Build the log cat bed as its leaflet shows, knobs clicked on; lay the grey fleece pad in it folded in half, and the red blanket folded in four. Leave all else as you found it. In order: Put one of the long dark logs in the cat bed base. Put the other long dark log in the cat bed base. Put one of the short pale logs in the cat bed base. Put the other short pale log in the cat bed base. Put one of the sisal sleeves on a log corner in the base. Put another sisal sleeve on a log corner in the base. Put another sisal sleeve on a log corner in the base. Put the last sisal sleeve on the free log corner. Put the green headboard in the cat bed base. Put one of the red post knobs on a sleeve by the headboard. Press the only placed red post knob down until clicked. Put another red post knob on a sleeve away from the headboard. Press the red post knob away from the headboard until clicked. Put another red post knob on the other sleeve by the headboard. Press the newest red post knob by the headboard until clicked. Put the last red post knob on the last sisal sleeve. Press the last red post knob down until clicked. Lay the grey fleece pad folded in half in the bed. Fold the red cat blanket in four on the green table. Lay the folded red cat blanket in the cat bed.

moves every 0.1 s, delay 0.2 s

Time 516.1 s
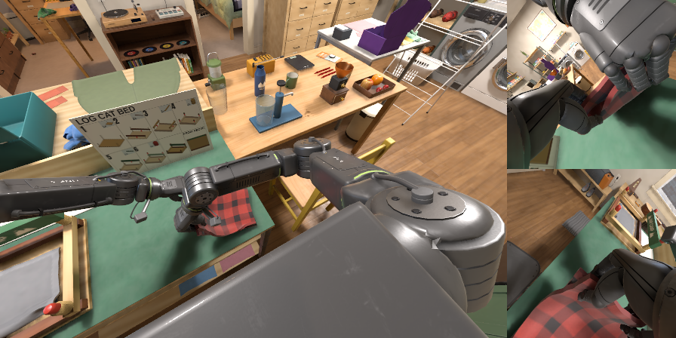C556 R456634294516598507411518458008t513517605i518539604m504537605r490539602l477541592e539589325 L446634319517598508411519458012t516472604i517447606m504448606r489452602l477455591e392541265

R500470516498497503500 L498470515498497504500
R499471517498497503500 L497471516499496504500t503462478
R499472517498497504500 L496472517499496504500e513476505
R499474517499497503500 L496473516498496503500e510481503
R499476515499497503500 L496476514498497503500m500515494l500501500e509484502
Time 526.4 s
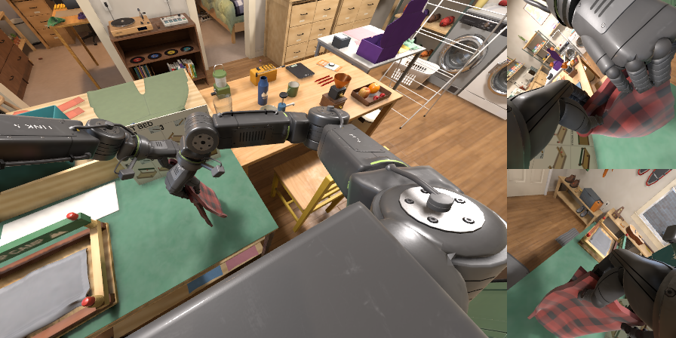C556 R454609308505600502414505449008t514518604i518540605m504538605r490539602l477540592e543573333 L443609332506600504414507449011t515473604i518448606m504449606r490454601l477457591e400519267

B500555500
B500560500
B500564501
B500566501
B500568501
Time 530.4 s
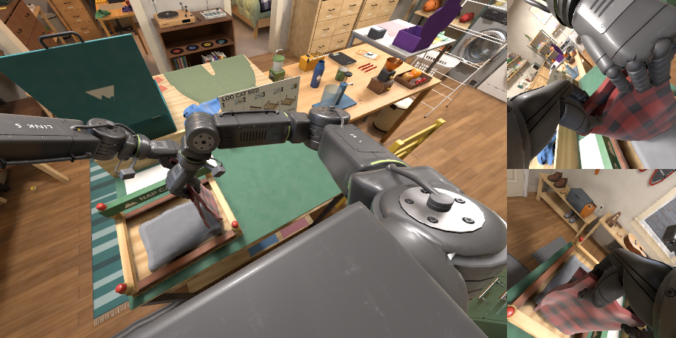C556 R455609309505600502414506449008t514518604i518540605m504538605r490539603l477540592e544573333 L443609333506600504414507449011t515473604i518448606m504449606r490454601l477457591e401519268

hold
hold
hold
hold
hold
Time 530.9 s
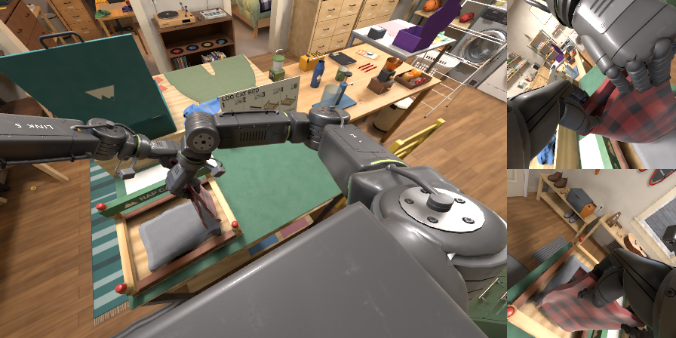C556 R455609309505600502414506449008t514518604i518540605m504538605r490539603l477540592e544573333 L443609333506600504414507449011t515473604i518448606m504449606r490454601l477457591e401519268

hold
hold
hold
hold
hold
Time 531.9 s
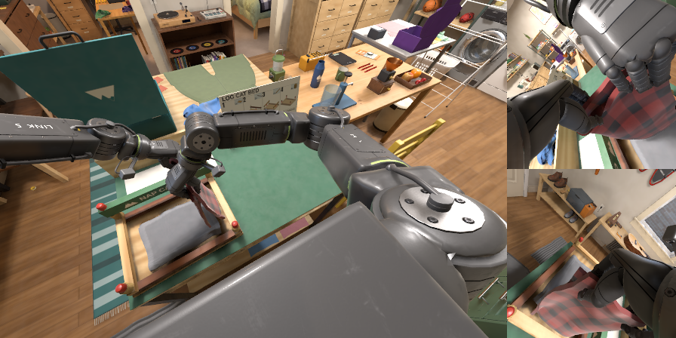C556 R455609309505600502414506449008t514518604i518540605m504538605r490539603l477540592e544573333 L443609333506600504414507449011t515473604i518448606m504449606r490454601l477457591e401519268

hold
hold
hold
hold
hold
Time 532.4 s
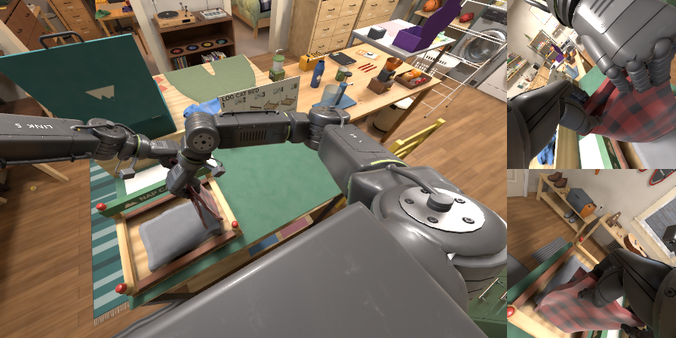C556 R455609309505600502414506449008t514518604i518540605m504538605r490539603l477540592e544573333 L443609333506600504414507449011t515473604i518448606m504449606r490454601l477457591e401519268

hold
hold
hold
hold
hold
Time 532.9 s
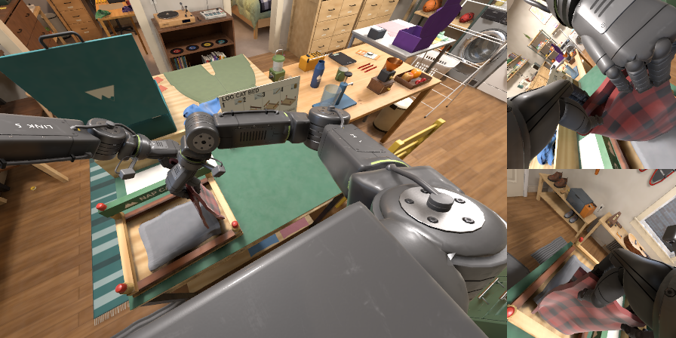C556 R455609309505600502414506449008t514518604i518540605m504538605r490539603l477540592e544573333 L443609333506600504414507449011t515473604i518448606m504449606r490454601l477457591e401519268

hold
hold
hold
hold
hold
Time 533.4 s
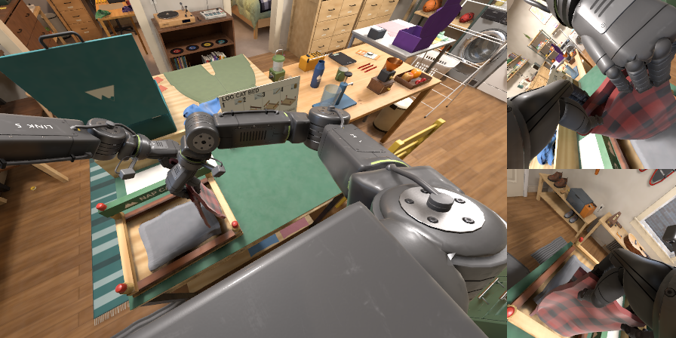C556 R455609309505600502414506449008t514518604i518540605m504538605r490539603l477540592e544573333 L443609333506600504414507449011t515473604i518448606m504449606r490454601l477457591e401519268

hold
hold
hold
hold
hold
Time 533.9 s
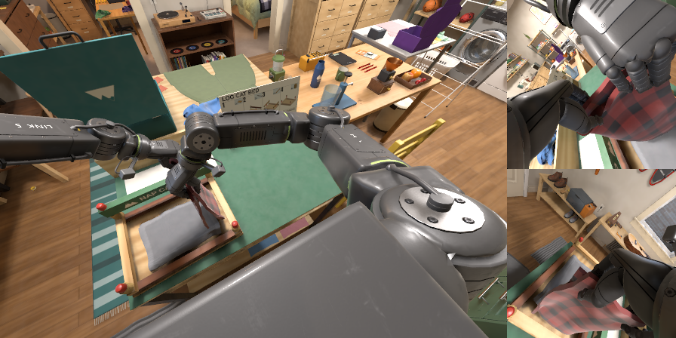C556 R455609309505600502414506449008t514518604i518540605m504538605r490539603l477540592e544573333 L443609333506600504414507449011t515473604i518448606m504449606r490454601l477457591e401519268

hold
hold
hold
hold
R500502499 L500501499
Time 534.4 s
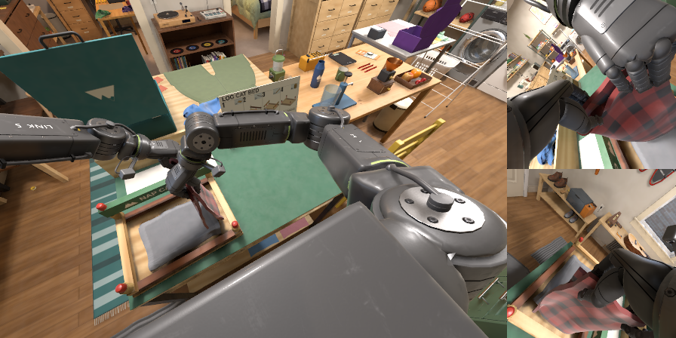C556 R455609309505600502414506449008t514518604i518540605m504538605r490539603l477540592e544573333 L443609333506600504414507449011t515473604i518448606m504449606r490454601l477457591e401519268

R500504499 L500504499
R499509499501500499500 L499509499501500499500e494514501
R499512499 L498512499e491519500
R498514499501500499500 L497514499501500498500e491521500
R497515499501500499500 L497515499
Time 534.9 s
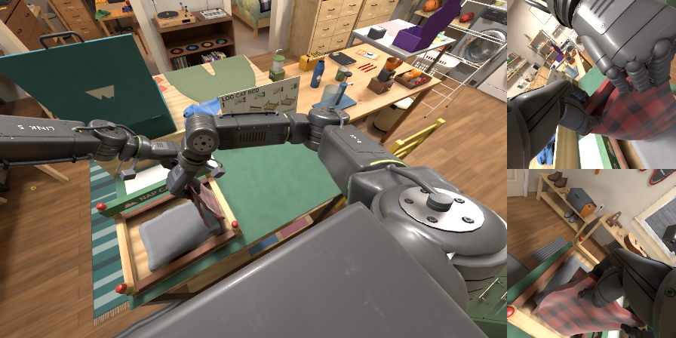C556 R455611309505600502414506449008t514518604i518540605m504538605r490539603l477540592e544574333 L443611333507600504414508449011t515473604i518448606m504449606r490454601l477457591e401520268

R497516498501500499500 L497516498501500498500
R497516498502500499500 L496516498
R496515497 L495515497502500499500
R494513497502500498500 L494513496502500499500
R493511496i496478487 L493511496
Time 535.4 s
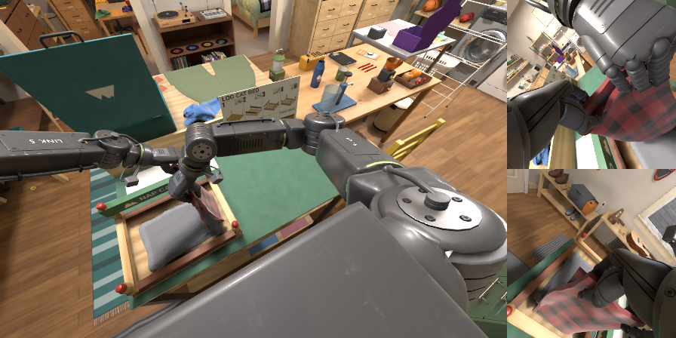C556 R454618309507600504414508449008t514518604i518540605m504537605r490539603l477540592e542577332 L442618333509599505414510449011t515473604i518448606m504449606r489454601l477457591e397528268

R492509495 L492509495501500498500
R492508494501500499500 L492508495
R492507494 L491507494501500498500
R491506494501500498500 L491507494e491514493
R491506493 L491507493e490514491
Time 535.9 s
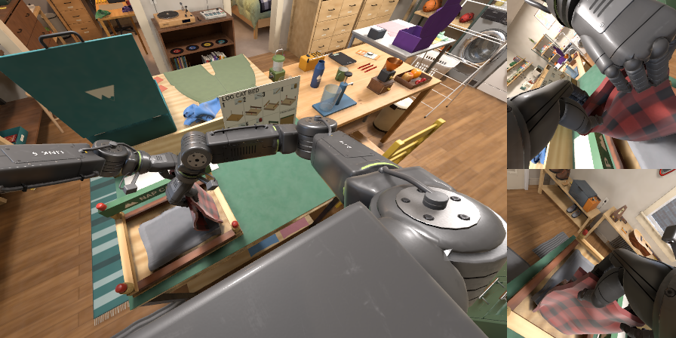C556 R450623308509599505414510450008t514518604i518540605m504537605r490539602l477540592e539579331 L439623332511599506414513450011t515473604i518448606m504449607r489454602l477457591e394533266

R491506493 L490506493501500499500
R491506493501500499500 L490506493
R490507493 L490507493501500499500
R490508493501500499500 L490508493t504460477
R489509492501500499500 L489510493501499499500
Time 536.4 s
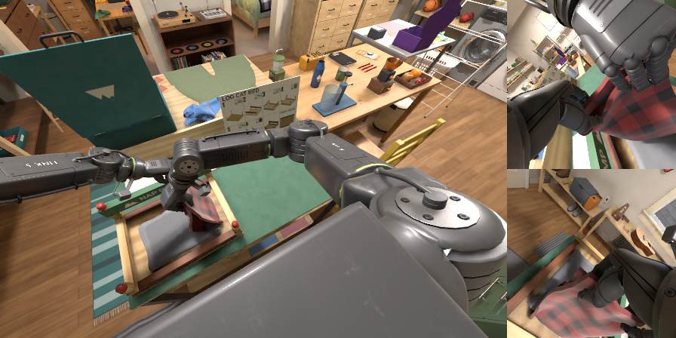C556 R446626306510599506414512450008t514518604i518540605m504537605r490539602l477540592e534580330 L434626329513599507415515450011t515473604i518448606m504449607r489454602l477457591e390538263

R488510492 L487511492e491516489
R487511491501500499500 L487511491m500516492e491517489
R487511491 L486512491501500499500i498527487
R487512490 L487512491
R487511490501500499500 L487512491l500501500
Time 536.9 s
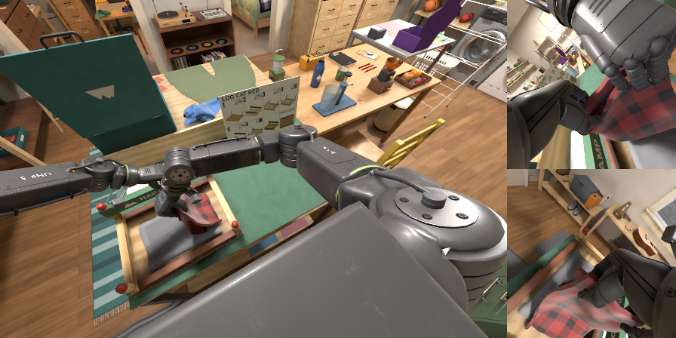C556 R441630303512599507415513450008t514518604i518540605m504537605r490539602l477540592e527582327 L429630327514599508415516450011t515472604i518448607m503449607r489454602l477457591e387543259

R487512491 L487512491m504515493
R487511491 L487511491501499499500
R487511491 L487511492
R488511491501500499500 L487511491i498528487
R488511491 L488512491
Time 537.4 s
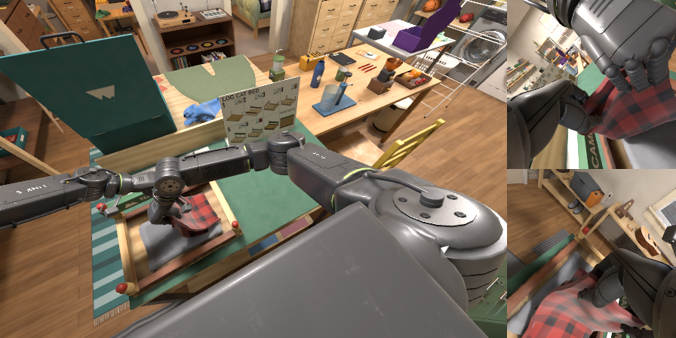C556 R435636299513599507415515450008t514518604i518540605m504537605r490539602l477540592e521585324 L423636323515599509415517450011t515472604i518447607m501449607r489454602l477458591e384549255

R488512491 L487512491501500499500
R488511492 L488512492t504460476
R488511492 L488511492
R489510492 L489510493500500500500
R490510492 L490510492500500501500
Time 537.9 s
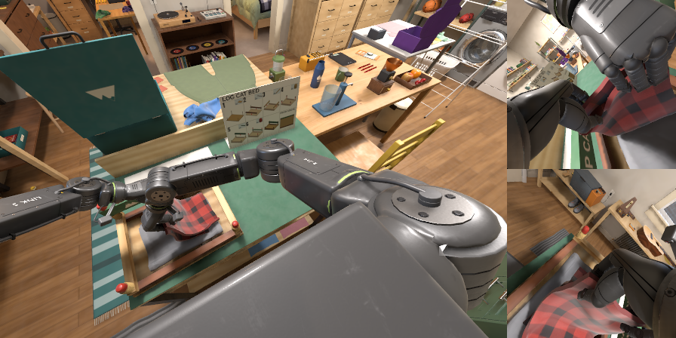C556 R429641296514599508415516450008t514518604i518540605m504537605r490539602l477540592e514587320 L417641320516598510415519450011t515472604i518447607m501449607r489454602l477458591e383553251

R490509492 L490510492e499511495
R491510493500501501500 L490510492499500501500e499512494
R490509492 L490510493499500501500
R491510493500500501500 L490511493
R490509493 L490510493
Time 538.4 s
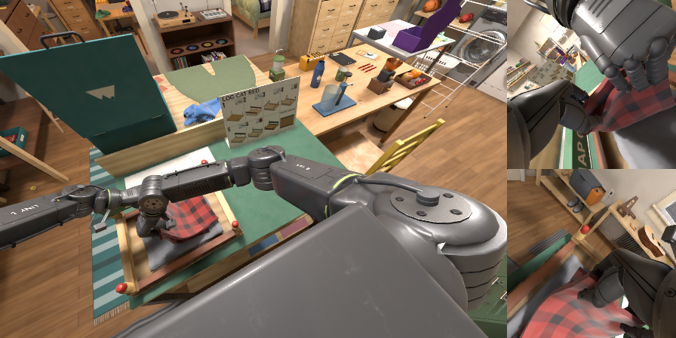C556 R424646293513599508415515450008t514518604i518540605m504537605r490539602l477540592e509588316 L412646317515598509415518450011t515472604i518447607m501450607r489454602l477458591e382557249

R491510493500500501500 L490510493500499501500
R490509492 L490509493
R491509493 L491509493500500502500
R493507494500500501500 L493508494
R496505496 L495506496
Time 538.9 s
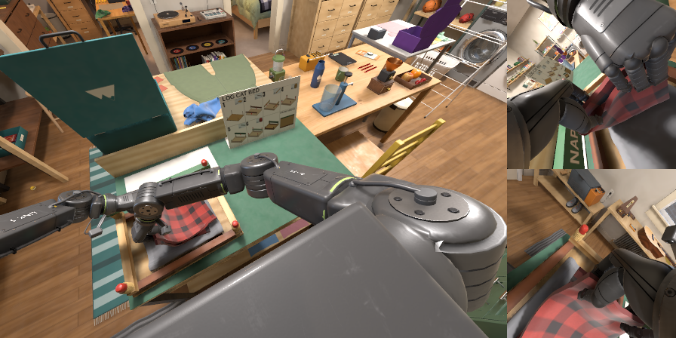C556 R419650291512599507415514450008t514518604i518540605m504537605r490539602l477540592e505590311 L407650314514599508415517450011t515472604i518448607m501450607r489454602l477458591e382561247

R498502497
hold
hold
L501499499
hold
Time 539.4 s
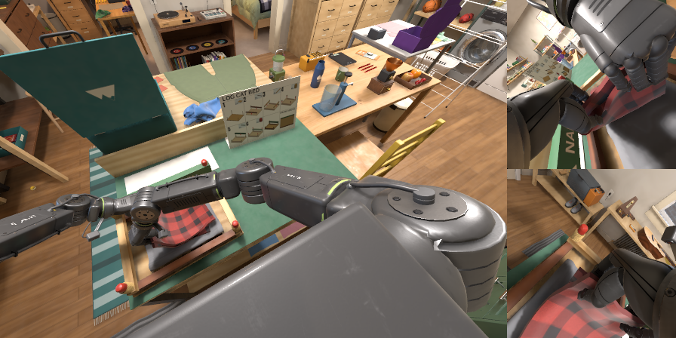C556 R416653289511599507415513450008t514518604i518540605m504537605r490539602l477540592e503591308 L404653313513599508415516451011t515472604i518448607m501450607r489454602l477458591e382562247

hold
R502499500 L502499500
R504499500 L503499501 B500501500
R505499501 L505499501 B500503500
R507499502 L507499502500499500500 B500506500
R508499502 L509499503 B500508500
R510499503e507498507 L510499504 B500509500
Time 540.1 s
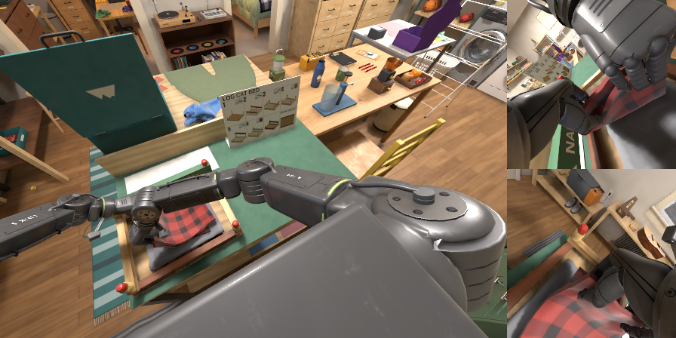C556 R417653289511599507414513450008t514518604i518540605m504537605r490539602l477540592e503591309 L405653313513599508415515450011t515472604i518448607m501450607r489454602l477458591e382562247

R512499505 L512499505 B500511500
R515498506 L514499506 B500512499
R516499507 L516499507 B500513499
R517499507 L517499507 B500514500
R518499508 L518499508 B500516500
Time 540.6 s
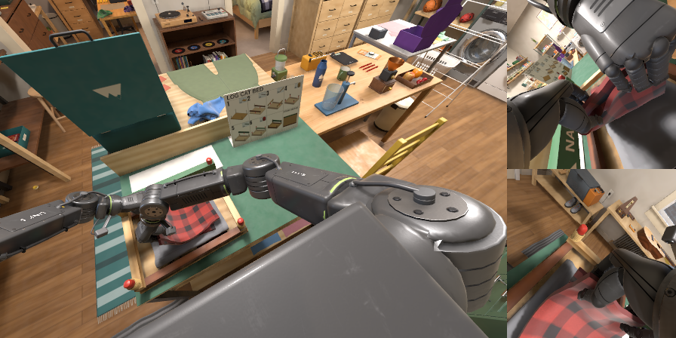C555 R421653292511599507415513450008t514518604i518540605m504537605r490539602l477540592e507591312 L409653315513599508415516450011t515472604i518448607m501450607r489454602l477458591e384562249

R519499508 L519499508 B501516500
R519499508 L519499508 B501516500
R520499508 L519499509 B500517500
R520499509 L520499509 B500517499
R520499508500500499500 L520499508 B500517499
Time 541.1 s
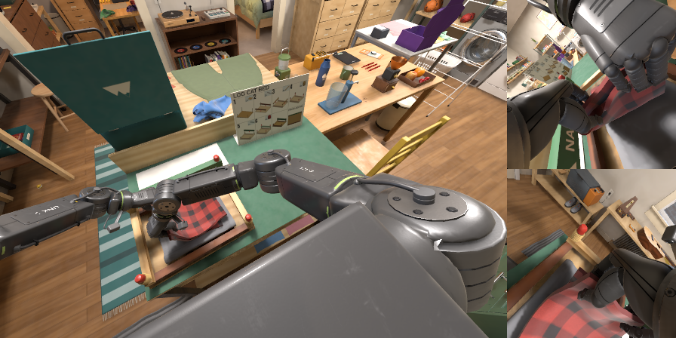C556 R429653295511599507415513450008t514518604i518540605m504537605r490539602l477540592e515592316 L417653319513599508415515450011t515472604i518448607m501450607r489454602l477458591e386562252

R519499508 L519499508 B500516500
R518499508 L519499509 B500516500
R518499508 L517499508 B500515500
R517499507 L517499507 B500514500
R516499506 L515499506 B500512500
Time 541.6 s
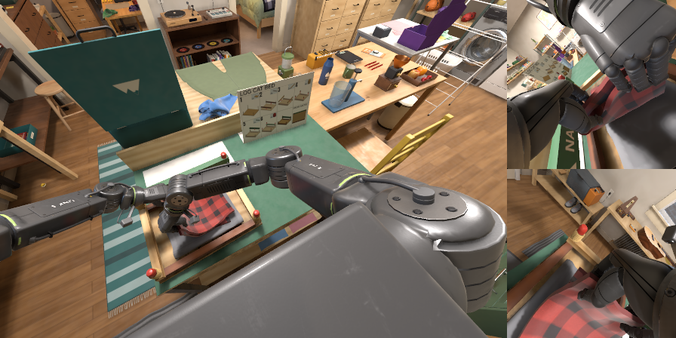C556 R436653299511599507415513450008t514518604i518540605m504537605r490539602l477540592e522592319 L424653323513599508415515450011t515472604i518448607m501450607r489454602l477458591e388563257

R514499505 L514499506 B500511500
R513499505 L513499505 B500509499
R511499504 L510499504 B500508499
R509499503 L508499503 B501506500
R507499502 L507499502 B500505500
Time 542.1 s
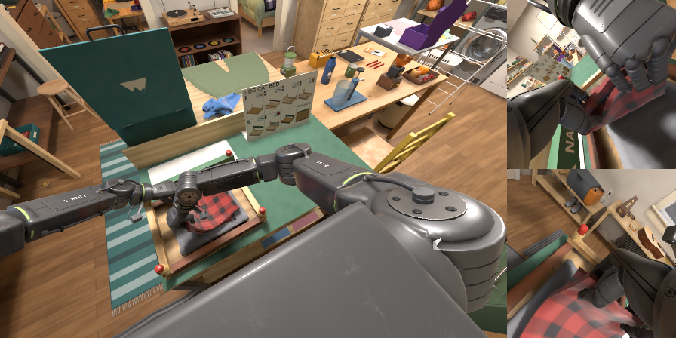C556 R442653302511599507415513450008t514518604i518540605m504537605r490539602l477540592e528592321 L430653325513599508415516450011t515472604i518448607m501450607r489454602l477458591e390563260

hold
hold
hold
hold
L501500500
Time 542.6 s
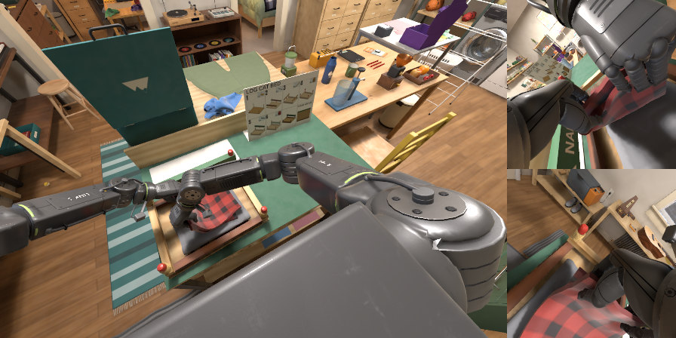C556 R443653302511599507415513450008t514518604i518540605m504537605r490539602l477540592e530592322 L432653326513599508415516450011t515472604i518448607m501450607r489454602l477458591e391563261

hold
hold
hold
R500500498 L500500498
R498502497 L497502497
R494504495501500499500 L494504495501500499500
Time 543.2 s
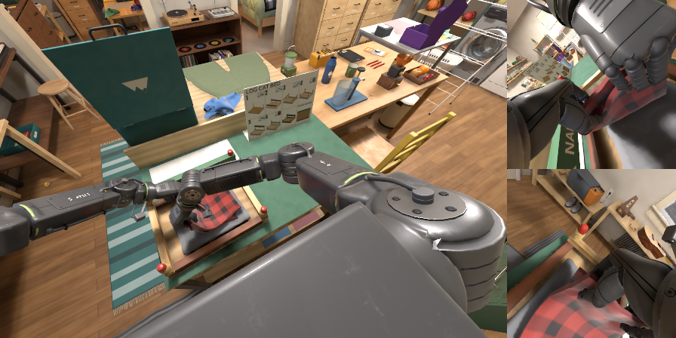C556 R443653302511599507415513450008t514518604i518540605m504537605r490539602l477540592e529592322 L432653326513599508415516450011t515472604i518448607m501450607r489454602l477458591e391563261

R492505493 L492506493
R490507492501500498500 L490507492
R489508492i496478487 L488508492501499499500
R488508492 L488508492
R488508491501500499500 L489509492501500499500
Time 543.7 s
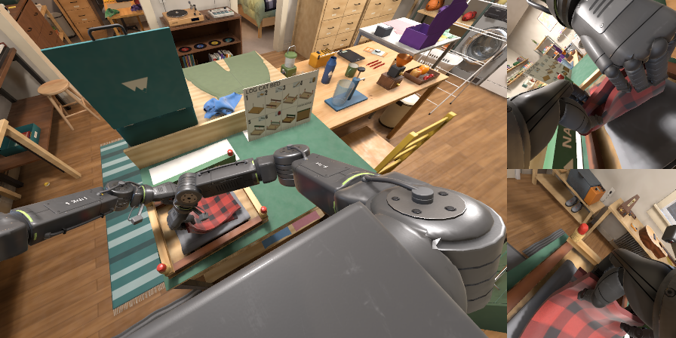C556 R441655301512599507415514450008t514518604i518540605m504537605r490539602l477540592e526593320 L429655324514599509415517450011t515472604i518448607m501450607r489454602l477458591e390565258

R489508491 L489509492501500499500
R489508491501500498500 L488509492501500498500
R489508491 L488508491
R489508491501500498500 L489508492
R490507492 L490507492501499499500
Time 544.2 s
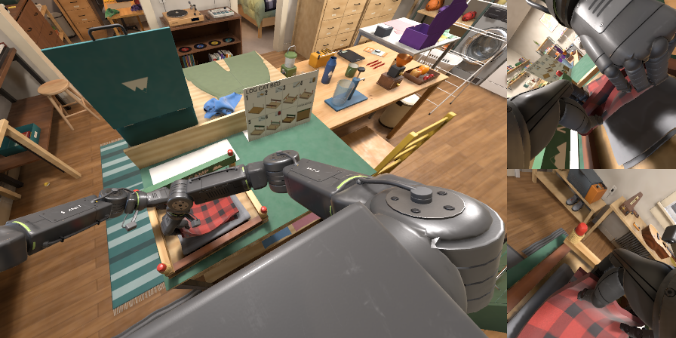C556 R435659298514599508415516450008t514518604i518539605m504537605r490539602l477540592e519594316 L423659321516598510415519450011t515472604i518448607m501450607r489454602l477458591e389569255

R491506493 L491506493
R492506494 L491506493
R491505493 L491506494
R492505493501500499500 L491505494501500499500
R492505493 L492505494
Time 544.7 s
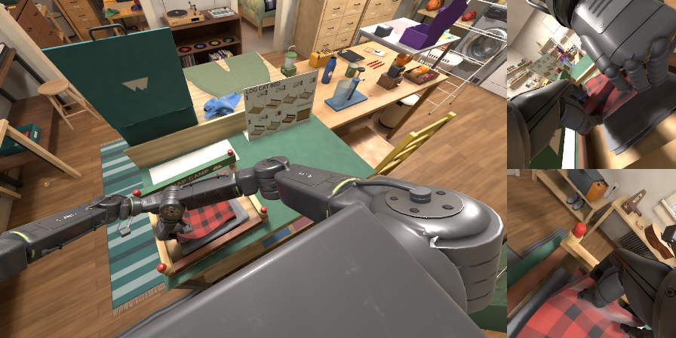C556 R430663295516598509416518450008t514518604i518539605m504537605r490539602l477540592e513595312 L419662319517598510416520450011t515472604i518447607m501450607r489454602l477458591e388572252

R492505493 L492505493
R491505493 L492505493
R492505493 L491505493
R492505494501500499500 L492505494
R493504495 L493504495
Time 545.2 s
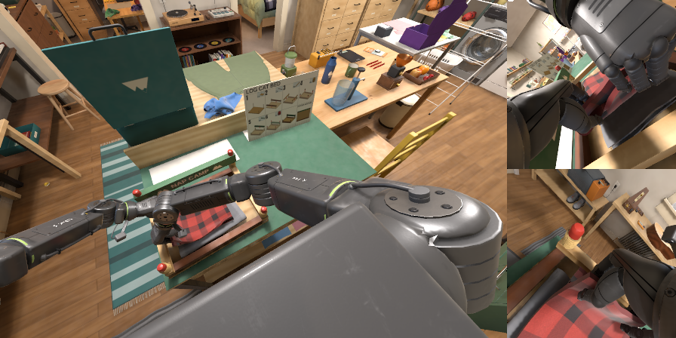C556 R426665292517598509416519450008t514518604i518539605m504537605r490539602l477540592e508595308 L414665316518598511416521450011t515472604i518447607m501450607r489454602l477458591e388575250

R495503495 L495503496
L497501497501500499500
R500500498
hold
hold
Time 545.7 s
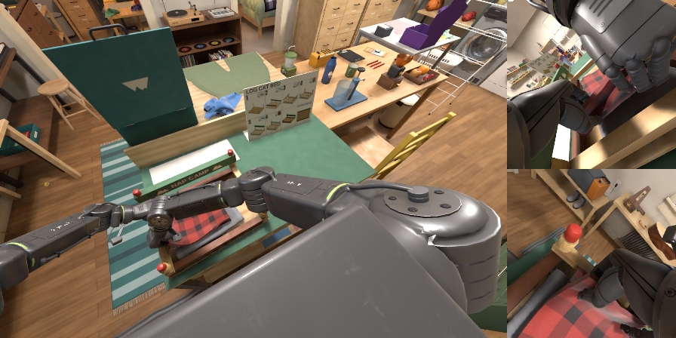C555 R423667290517598510416520450008t514518604i518539605m504537605r490539602l477540592e504596305 L411667314519598511416522450011t515472604i518447607m501450607r489454602l477458591e389576249

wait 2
R503497500 L503497500500499500500
R504495501500501501500 L504495501500499501500
R507491502500501502500 L506491503499499502500
R509488503 L508488504499500502500
R510485504499500502500 L511485505499500502500
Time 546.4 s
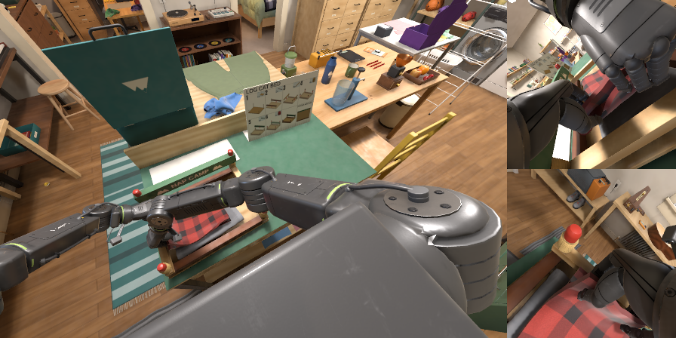C555 R423667291517598510416519450008t514518604i518539605m504537605r490539602l477540592e505596305 L412667314519598511416522450011t515472604i518447607m501449607r489454602l477458591e389576249

R511484505498500503500 L512484505499500502500
R513483506498500503500 L513483506498499503500
R514483506499500503500 L514483507498499503500
R515484507498500503500 L516484508498500504500t504459476
R517485508498500504500e522496516 L517485509497500504500
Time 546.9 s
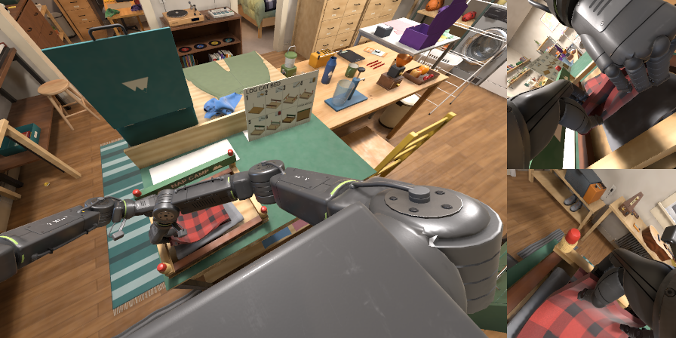C555 R427661293513599508415515450008t514518604i518540605m504537605r490539602l477541592e511595311 L415661316515598509415518450011t515472604i518448607m501450607r489454602l477458591e387570250

R520486510497500505500e526496516 L519486510497500505500
R522486511497500505500 L521486511497500505500m503515492
R523487511496500505500 L522487512497500505500
R523488511496500505500 L523488512497500506500
R523490512497500506500 L523490512497500506500
